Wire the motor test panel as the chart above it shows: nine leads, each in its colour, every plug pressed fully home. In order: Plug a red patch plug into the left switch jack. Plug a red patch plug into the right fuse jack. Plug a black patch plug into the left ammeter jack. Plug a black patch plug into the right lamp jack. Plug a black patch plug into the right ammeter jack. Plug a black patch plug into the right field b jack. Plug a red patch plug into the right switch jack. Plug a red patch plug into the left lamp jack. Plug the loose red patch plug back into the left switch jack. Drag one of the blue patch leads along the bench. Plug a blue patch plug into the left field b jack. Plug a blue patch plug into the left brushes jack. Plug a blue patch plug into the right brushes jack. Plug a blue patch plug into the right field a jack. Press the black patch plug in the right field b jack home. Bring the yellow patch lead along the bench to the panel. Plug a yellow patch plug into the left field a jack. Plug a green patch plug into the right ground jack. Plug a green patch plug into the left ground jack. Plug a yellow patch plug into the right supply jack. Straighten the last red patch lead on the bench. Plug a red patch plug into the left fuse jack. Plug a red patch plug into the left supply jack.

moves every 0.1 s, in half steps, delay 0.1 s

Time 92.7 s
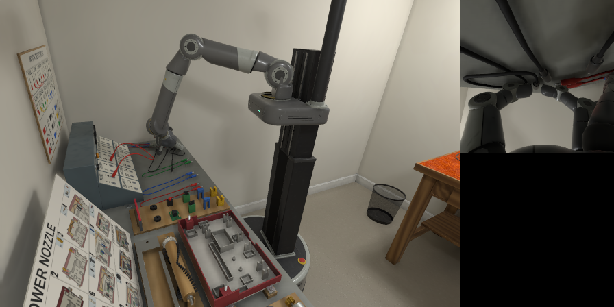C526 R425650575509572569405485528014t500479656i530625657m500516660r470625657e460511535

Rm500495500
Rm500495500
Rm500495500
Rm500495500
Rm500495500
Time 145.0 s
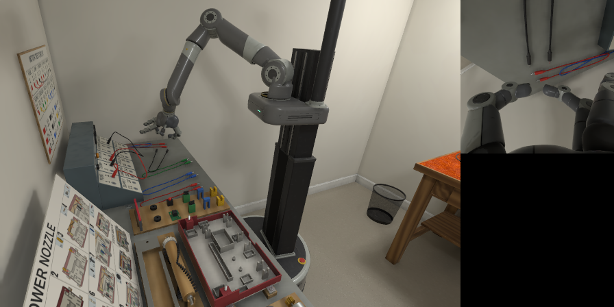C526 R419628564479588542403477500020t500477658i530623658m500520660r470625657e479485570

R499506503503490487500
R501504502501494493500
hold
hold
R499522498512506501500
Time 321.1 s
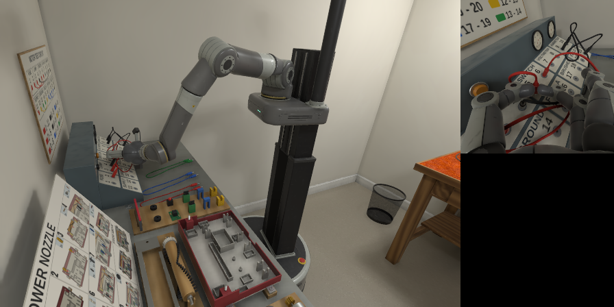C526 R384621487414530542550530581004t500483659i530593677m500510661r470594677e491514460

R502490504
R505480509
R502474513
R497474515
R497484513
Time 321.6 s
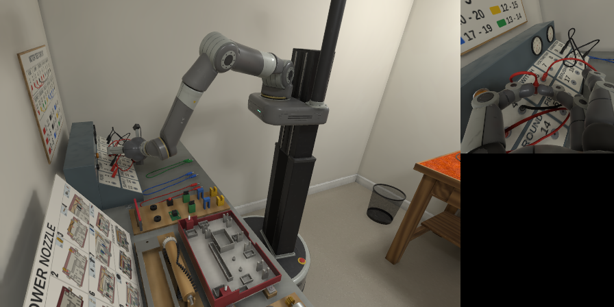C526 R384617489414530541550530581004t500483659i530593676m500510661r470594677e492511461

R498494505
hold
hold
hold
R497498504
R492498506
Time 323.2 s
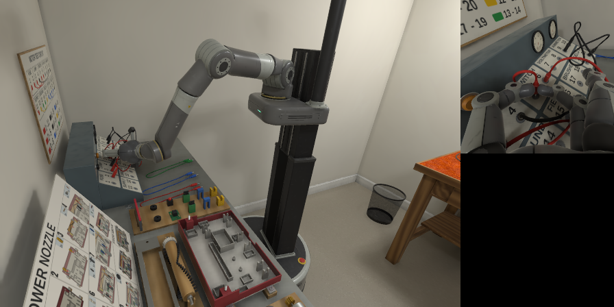C526 R378622490414530541549531581004t500483659i530595676m500510661r470594676e488516463

Rt500516490m500476483
hold
Rt500517489m500473481
R502508499t500519488m500471479
R504512498t500519487m500470478
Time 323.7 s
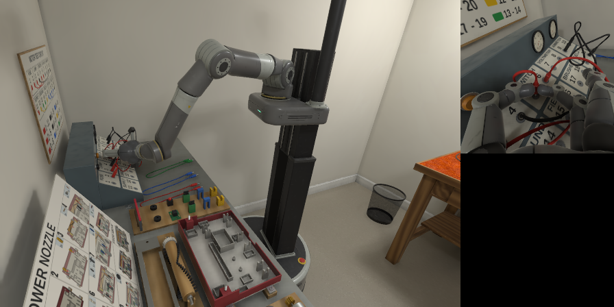C526 R378622490414530541549531581004t500483659i530595676m500510661r470594676e488516463

R504516498
R504518498t500520487
R502520499
hold
R499518498
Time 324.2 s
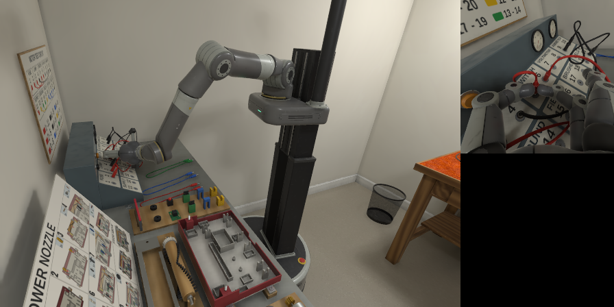C526 R379623490413529541549531581004t500483659i530595676m500510661r470594676e488517462

hold
hold
R500516500
hold
hold
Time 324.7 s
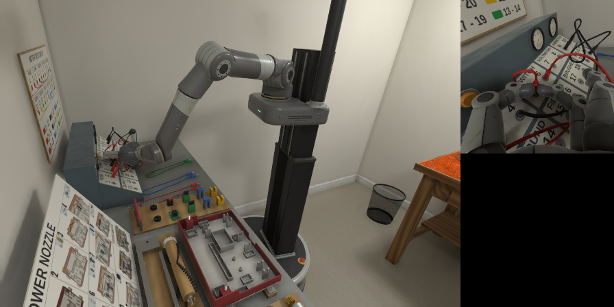C526 R379624489414530541549532581004t500483660i530595676m500510661r470594676e488518463

hold
hold
hold
R504508500
R507508501
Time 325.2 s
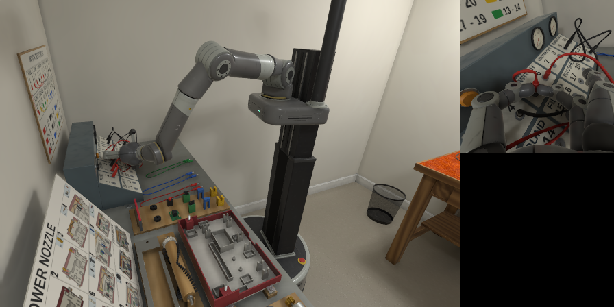C526 R379624489414530540549531581003t500483660i530595676m500510661r470594676e488518463

R507510501
R505512502
R503514501
R500516500502502499500
hold
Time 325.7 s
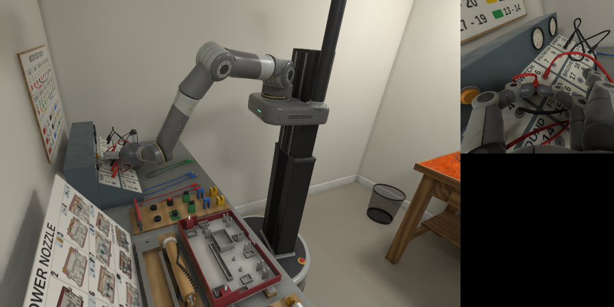C526 R379624489413529540549532581003t500483660i530595676m500509661r470594676e488518462

R501514502
hold
hold
R504510503
R505510504
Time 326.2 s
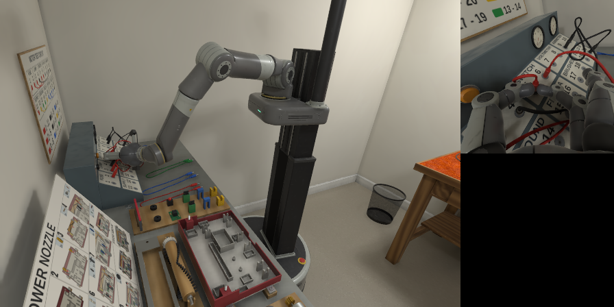C526 R379624489413530540549531582003t500483660i530595676m500509662r470594676e488518462

R505510504
R504512503
R502514504t500522486m500470477
R501516502
hold
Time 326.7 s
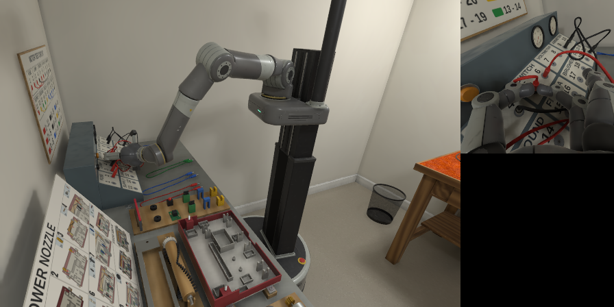C526 R380625489413530540549531582003t500483660i530595676m500509662r470594676e488519462

hold
hold
R502512504t500520487i500503499m500472479r500502499
R503510505t500511492i500514493m500486488r500512495
R503508505t500500497i500521487m500502495r500524486
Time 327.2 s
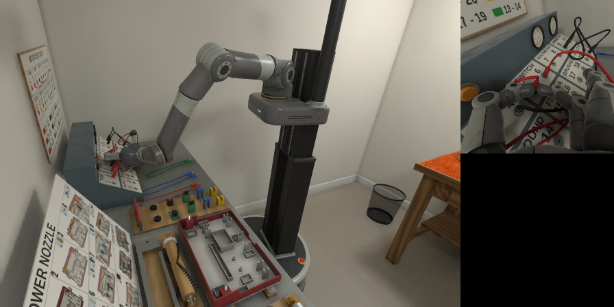C526 R380625489413530540549531582003t500483660i530596676m500510663r470594676e488519462

R502506504499502498500t500496499i500524484m500508498r500525484
R498502505493498490500t500496499m500509498r500522484
R496496506486492480500t500496499i500510492m500508500r500512490
R496490506483490475500t500497499i500505495m500503500r500505496
R498490505483488475500t500499500r500501499
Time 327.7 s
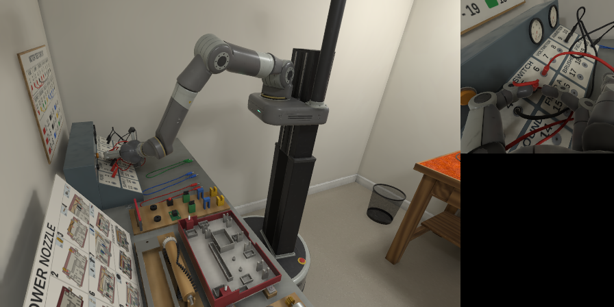C526 R380625490416541534549532581016t500480658i530622659m500519660r470624657e487512465

R497490504483488475500
R497492504482488473500i500501500
R498492505479488472500t500501500i500500501
R496490506480488474500i500501500
R496490506482486473500
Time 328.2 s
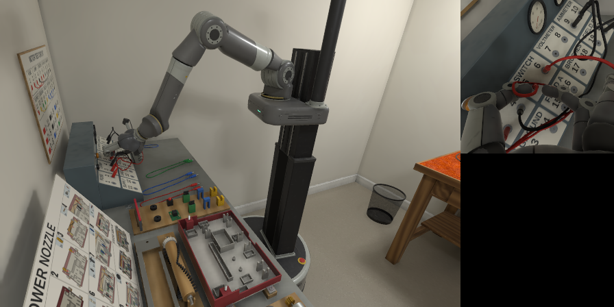C526 R379623490426565516548535581016t500479658i530625657m500518660r470625657e481495480

R497492504483488475500
R499492503487492484500
hold
R499500498
hold
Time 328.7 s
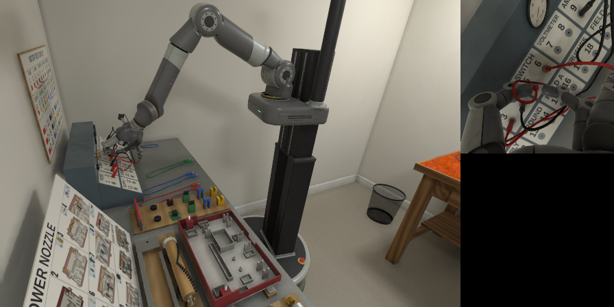C526 R379622491435576504547536581016t500480658i530625657m500518660r470625657e477486495

hold
hold
R499500503
Rt500504500m500496500
Rt500505500m500495500
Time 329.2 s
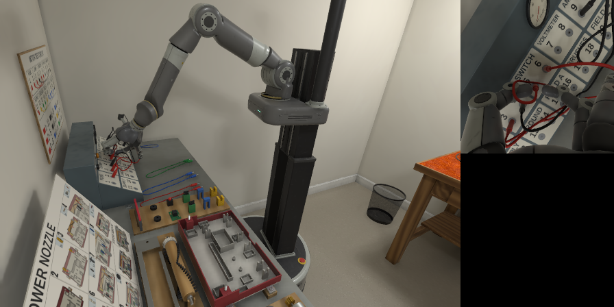C526 R379622491435576504547536581016t500480658i530625657m500518660r470625657e477486496

hold
Rt500504500m500495500
Rt500503500m500495500
Rt500499500m500495500
Rt500503498i500499501m500494497r500499501
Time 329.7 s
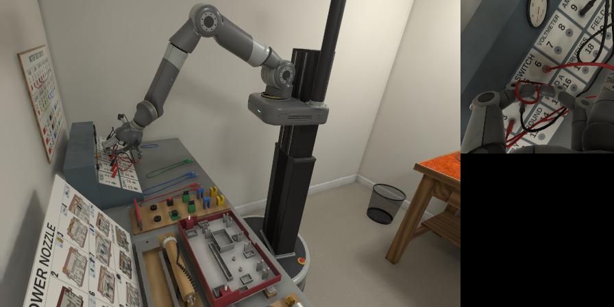C526 R379622491435576504547536581005t500484658i530625657m500512660r470625657e477486496

Rt500511494i500496504m500484490r500494505
Rt500518489i500492507m500476482r500493506
Rt500519488i500491508m500473480r500492506
Rt500519488i500492507r500492506
Ri500491507r500492506
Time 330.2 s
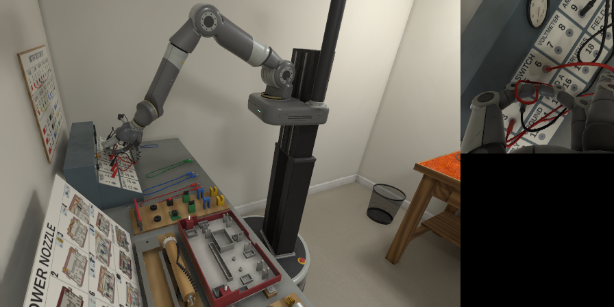C526 R379622491435576504547536581004t500484659i530617663m500511660r470617663e477486496

Ri500493505m500472480r500492505
R497506499r500492505
R496510497t500519487i500497502r500492505
R495516496i500497502r500492505
R491522496r500492505
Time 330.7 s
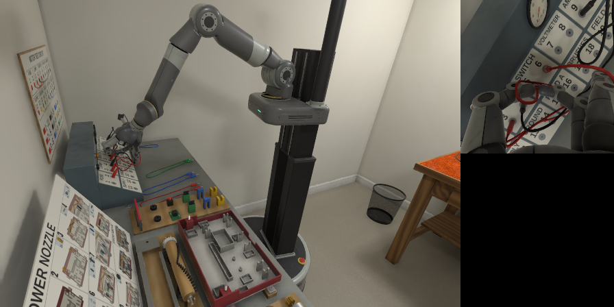C526 R379622491435576504547536580004t500484658i530609670m500512660r470606671e477487496

R490524494r500491504
R488526495
hold
R492518497r500498501
hold
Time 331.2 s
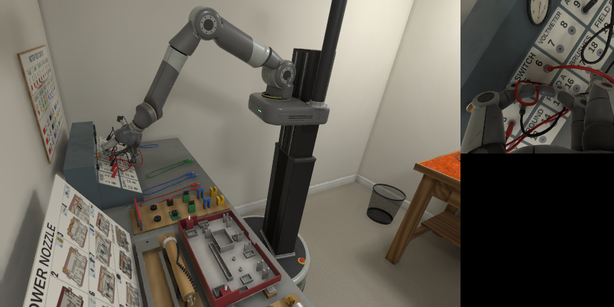C526 R378624490435575504547536581004t500485658i530607671m500512660r470596675e476489495

hold
R497510499t500517490i500501499m500474482r500502499
R501502502t500508495i500508494m500486491r500513493
R501500502t500497500i500510493m500502498r500522487
R503498501t500493500i500516487m500508500r500521487
R513490500t500492501i500511491m500510500r500515489
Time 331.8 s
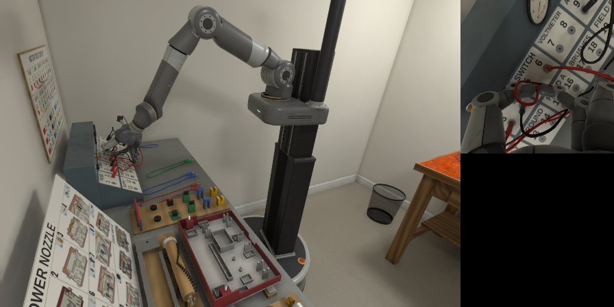C526 R378624490435576504547536581005t500484658i530614666m500512659r470610668e476488495

R521480498t500493500r500511492
R528472493t500497500m500503500
R530468489
R530458489t500501500i500505495r500501499
R529446490i500504496
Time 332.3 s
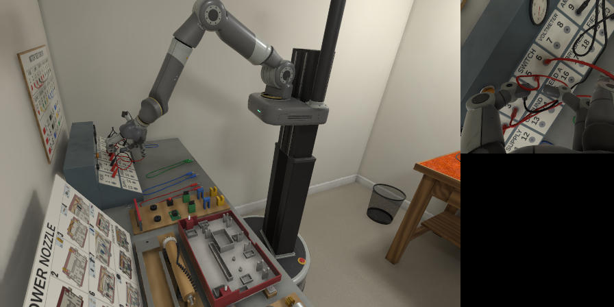C526 R385617489435576504547536581021t500477658i530619662m500521660r470625657e480481495

R528434488
R525426487i500508493
R523420488i500509491
R521422489
R514452493i500507493
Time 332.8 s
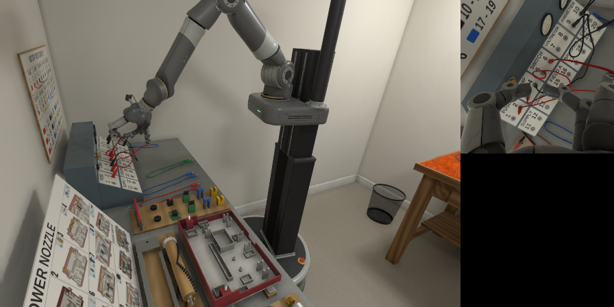C526 R392597485435576504547536581020t500478658i530622659m500521660r470625657e494467491

Ri500507493
Ri500508492
R498502501i500507491
Ri500507491
Ri500507491
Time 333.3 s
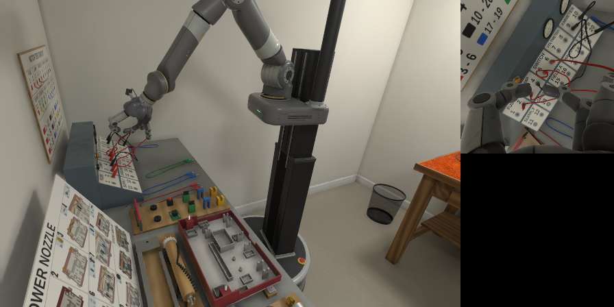C526 R393593484435576504547536581020t500478658i530624658m500521660r470625657e500464489

Ri500507491
R503502505498500501500i500508490
R508496507495496503500i500508489
R509486504489492505500i500509488
R510480502488492508500i500510487
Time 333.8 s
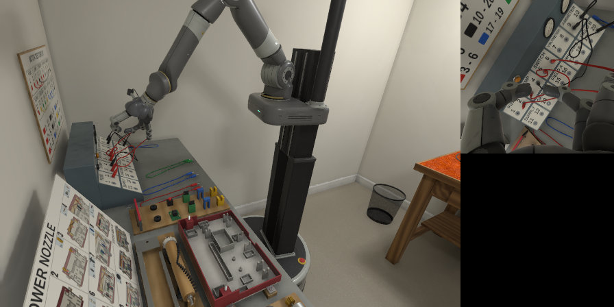C526 R394593485434575500545539580020t500478658i530626656m500521660r470625657e498462494

R511480499487492509500i500510487
R513480500484490508500i500510487
R513478504483488511500i500509487
R515476508483488511500i500508488
R517476507481488512500i500507489
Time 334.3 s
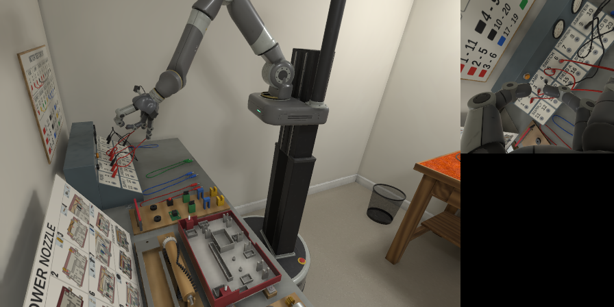C526 R397587485428567484533554577020t500478658i530630651m500520660r470625657e494457518

R519474506478486514500i500507489
R523474511476484515500i500506490
R526472516474482515500i500506490
R530470519474482515500i500505491
R532468522474482515500i500505492
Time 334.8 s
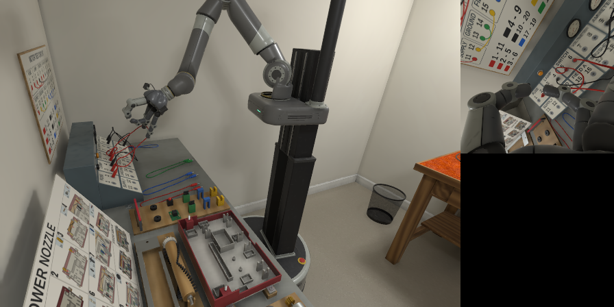C526 R403580487424551461514573567020t500478658i530632649m500520660r470625657e493458543

R532470524472482516500i500504492e508522590
R533474526472482516500i500504493e505534598
R533476526474480515500i500504493e510548616
R532476528473480518500i500503493e515560625
R532476531473482518500i500500499e522570621
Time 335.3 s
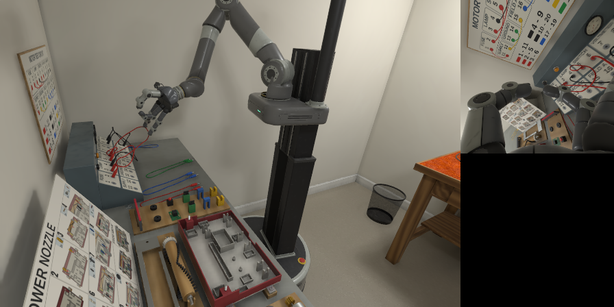C526 R412572494426528439493587548020t500478658i530633649m500520660r470625657e495465569

R529480530472482516500i500494506e527576614
R520486521481486512500i500493507e519556576
Re507526532
hold
hold
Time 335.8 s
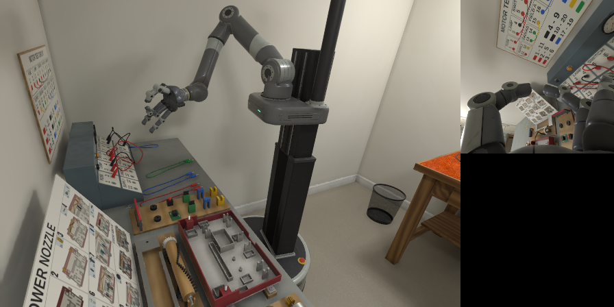C526 R417568499431511428480592533020t500478658i530622659m500520660r470625657e500479592

R504488507508498503500i500503497e519486502
R508478516516498505500e536466500
R511480526526496507500i500503497e539448484
R507488532531494509500e535438468
R504496538534492510500i500503497
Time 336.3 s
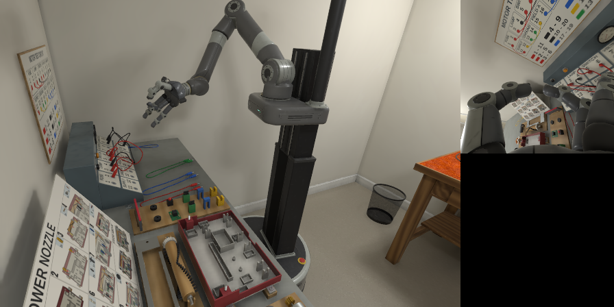C526 R419564503432518429475585546020t500478658i530621661m500520660r470625657e506472591

R504502543534492510500i500503497
R503506546533490508500
R501510547535488507500i500503497
R500514549535488507500i500503497
R500514547535488507500i500503497
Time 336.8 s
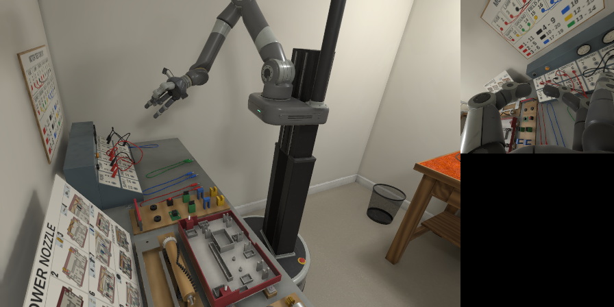C526 R419566515436536432463564568020t500478658i530619662m500520660r470625657e513459582

R500518547535488507500i500503497
R498520548533486508500i500503497
R496522549532484506500
R496524549533484503500i500505496
R497526547533482503500e487492475
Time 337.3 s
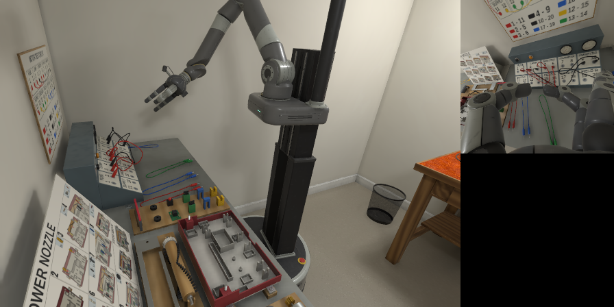C526 R419572529442552437449537578020t500478658i530616665m500520660r470625657e515455576

R495528547532482506500e484496477
R493528548531482504500i500505496e485502483
R493530548532480501500i500504496e485504488
R492532547532480501500
R491534547530480502500i500504496
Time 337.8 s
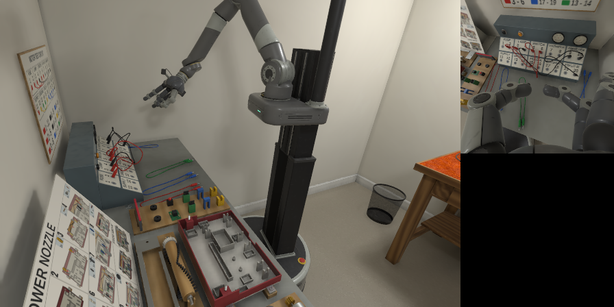C526 R418581543450568446433511574020t500478658i530621660m500520660r470625657e511455572

R490534546530478502500i500503497
R490536546530476501500
R490538546530476501500
R487540545530476501500i500503497
R487542545529476499500
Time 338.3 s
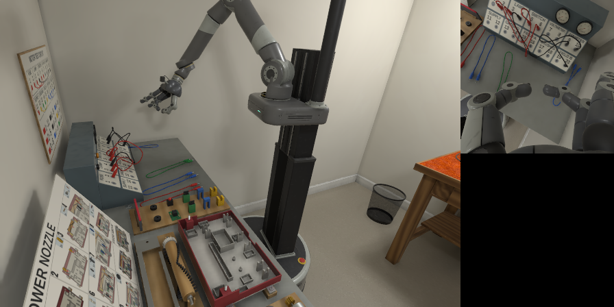C526 R415591556460580456418491557020t500478658i530620661m500520660r470625657e504458570

R486542543527476500500i500503497
R485544541527476500500i500503497
R483546542526474498500i500503497e462530492
R482546540525474496500i500506494e460534491
R482548539525474496500e454534481
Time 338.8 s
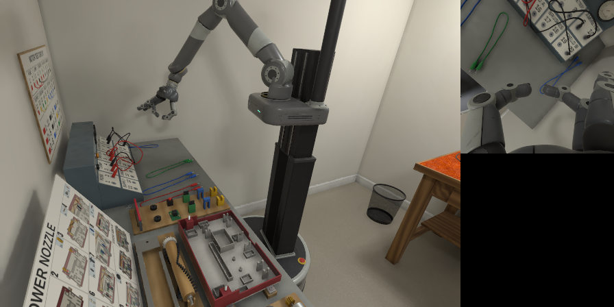C526 R411604569470590468407480531020t500478658i530617663m500520660r470625657e493466568

R479550538525472496500e450538472
R478552536525472496500e448542464
R480554535524472494500e449546461
R478554532524472494500e448552459
R477554530521472494500e451556462
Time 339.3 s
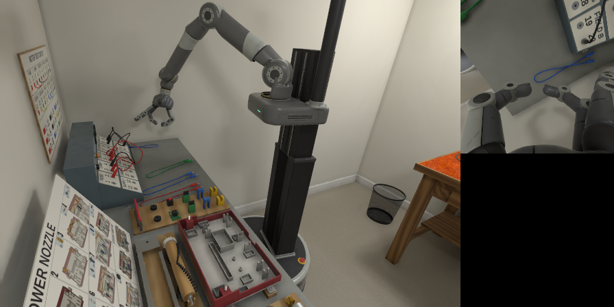C526 R405619580482597482402481499020t500478658i530619662m500520660r470625657e480478562

R477552525521472494500e454558463
R480548519520474494500e460554462
R484540513515478494500
R488532508512486496500
R492528506508492498500
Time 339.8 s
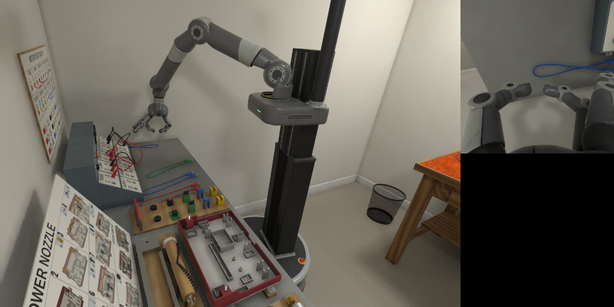C526 R400632586491599495404489473020t500478658i530619662m500520660r470625657e468494553

R497518504
R498504501
R500498500500500500500
hold
hold
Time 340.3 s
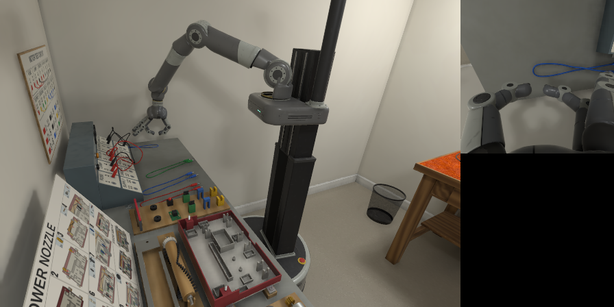C526 R399634587491600497405491470020t500478658i530619662m500520660r470625657e466497551

R504524494
R507546487
R506554486
R505550488
R504540494
